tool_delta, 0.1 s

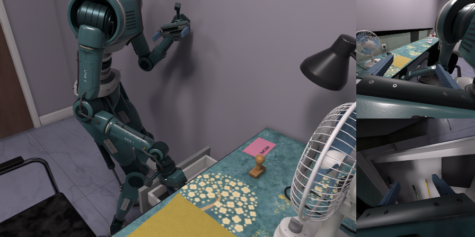R 15 763 705, 41 88 -24, -61 46 65, 83. L -38 244 1059, -27 7 -96, -94 21 28, 110. Camera 1373, 0 50 86, 100 0 0

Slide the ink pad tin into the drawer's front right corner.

R487493454 L500500500
